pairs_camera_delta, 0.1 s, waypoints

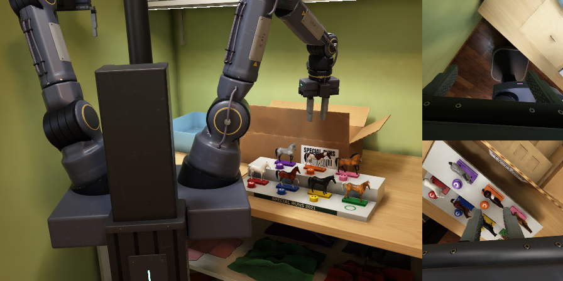R 327 -74 1312, 3 92 40, 98 -10 17, 33. L -444 -353 1395, 4 95 30, 100 -5 3, 110. Base. Camera 565, -4 -95 -30

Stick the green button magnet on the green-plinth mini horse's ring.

R: position x=-38 y=-41 z=+46 rotation rx=-1.3 ry=-25.4 rz=-8.2 | L: position x=+0 y=+0 z=+0 rotation rx=+0.1 ry=+0.0 rz=+0.0 | base forward=+0 left=+0 turn_left=+0.0
